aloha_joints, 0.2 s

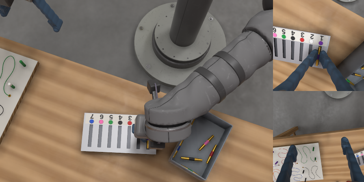R joints 71 52 -61 93 126 -131 80, 556 -341 974, 0 0 -100, -8 100 0, 124. L joints 73 -3 -66 29 95 -99 78, 698 31 835, 2 -9 -100, -32 94 -9, 5. Camera 817 35 1618, -27 -10 -96, -37 93 1
[1.272, -0.058, -1.158, 0.498, 1.658, -1.735, 1.365, 0.04, 1.233, 0.903, -1.062, 1.628, 2.205, -2.289, 1.398, 1.00]

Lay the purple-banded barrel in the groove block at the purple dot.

[1.272, -0.057, -1.158, 0.501, 1.658, -1.735, 1.375, 0.11, 1.233, 0.903, -1.062, 1.628, 2.205, -2.289, 1.398, 1.00]
